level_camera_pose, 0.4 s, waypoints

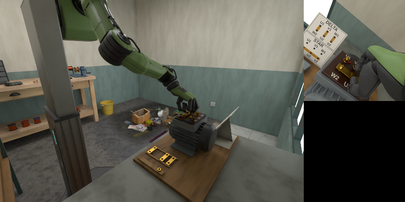R 172 278 627, 9 99 -8, 80 -12 -59, 7, tips 17 31 106, 18 63 108, 7 43 71, -10 41 63. Base. Camera 469, 0 32 95, 100 1 0
R543569407509599492580488441007t500500500i500500500m500500500r500500500 B500500500

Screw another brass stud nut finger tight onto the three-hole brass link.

R543570406510598484599490505004t500501500i500495500m500501503r500500503
